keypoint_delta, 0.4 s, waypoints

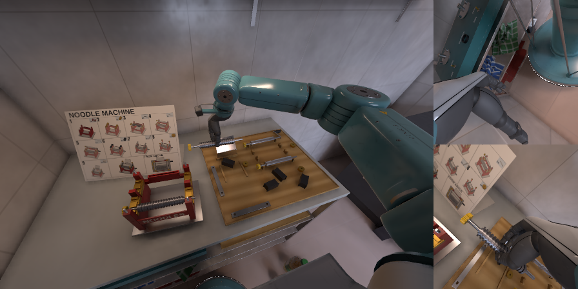R -2 373 408, 6 95 -32, -27 32 91, 19, tips 16 30 124, 22 64 125, 4 64 125. L -307 750 -227, -14 89 -44, 6 -43 -90, 96, tips 15 12 123, 21 -106 124, 4 -106 125. Base. Head -17 43. Camera 1360, 0 69 73, 100 0 0

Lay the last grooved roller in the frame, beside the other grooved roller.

R382500433505465454516469421t503525490i499484494m500489495 L500500500t500500500 B500500500
